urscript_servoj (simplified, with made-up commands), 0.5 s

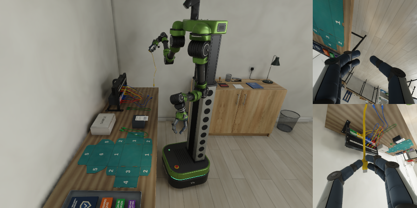R joints 93 44 93 55 -103 -164, 223 -758 1313, 62 34 -71, -48 88 1, 6, tips 0 -13 144, 12 9 146, -12 12 147. L joints 33 -23 128 -28 -111 -35, 281 426 962, 33 35 -88, -94 6 -33, 22, tips 0 20 146, 12 -19 147, -12 -19 147. Torso joints 747. Base. Camera 662 1357 1706, -21 -86 -46, -97 24 -1
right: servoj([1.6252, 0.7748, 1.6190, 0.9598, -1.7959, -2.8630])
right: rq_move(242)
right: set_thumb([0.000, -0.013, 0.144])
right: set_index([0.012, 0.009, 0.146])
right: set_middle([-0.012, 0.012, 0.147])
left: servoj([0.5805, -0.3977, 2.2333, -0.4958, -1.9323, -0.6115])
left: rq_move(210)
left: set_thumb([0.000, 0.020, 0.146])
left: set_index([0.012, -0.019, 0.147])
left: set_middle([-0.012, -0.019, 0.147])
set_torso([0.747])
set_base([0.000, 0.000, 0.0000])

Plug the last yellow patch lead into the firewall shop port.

right: rq_move(255)
right: set_thumb([0.000, 0.000, 0.138])
right: set_index([0.012, -0.002, 0.142])
right: set_middle([-0.012, 0.000, 0.142])
left: servoj([0.5808, -0.3974, 2.2324, -0.4954, -1.9322, -0.6115])
left: rq_move(211)
set_base([0.000, 0.000, -0.0001])
